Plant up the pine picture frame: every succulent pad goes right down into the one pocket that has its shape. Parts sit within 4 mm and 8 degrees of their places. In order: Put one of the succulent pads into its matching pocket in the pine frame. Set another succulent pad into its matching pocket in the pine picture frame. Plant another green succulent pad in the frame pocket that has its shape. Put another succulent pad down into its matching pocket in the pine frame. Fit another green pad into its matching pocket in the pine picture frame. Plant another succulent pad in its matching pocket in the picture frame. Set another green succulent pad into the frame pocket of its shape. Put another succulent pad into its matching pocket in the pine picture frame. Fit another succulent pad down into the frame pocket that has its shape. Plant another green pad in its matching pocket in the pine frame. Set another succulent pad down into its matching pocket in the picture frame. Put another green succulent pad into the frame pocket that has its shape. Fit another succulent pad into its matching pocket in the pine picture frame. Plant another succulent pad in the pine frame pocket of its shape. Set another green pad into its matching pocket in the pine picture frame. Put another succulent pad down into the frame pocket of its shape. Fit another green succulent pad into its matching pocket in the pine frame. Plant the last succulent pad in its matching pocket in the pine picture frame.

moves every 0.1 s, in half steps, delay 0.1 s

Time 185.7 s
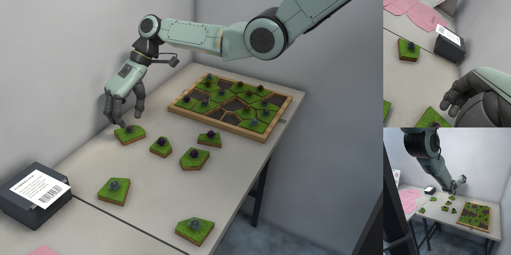C536 R457649464500600500426500432040t520527649i531586650m509585650r487549579e547575443

hold
R499508502
R499518502
R499528502
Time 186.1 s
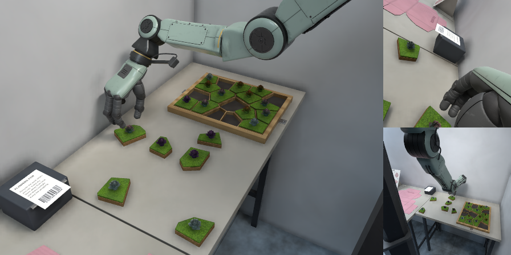C536 R457650464500600500426500433040t520527649i531586650m509585650r487549579e546574443

R498534501
R498530499
R500522500
hold
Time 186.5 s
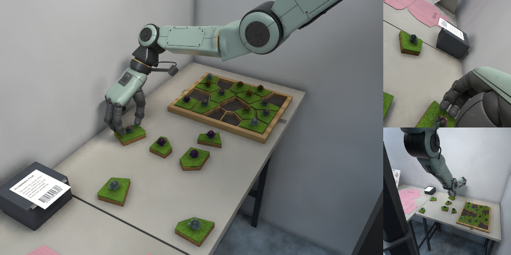C536 R456657464500600500426500433040t520527649i531586650m509585650r487549579e543571445

R500502500
R500500500
hold
Rt500501500i500498500m500498500
Rt500505500i500494500m500494500
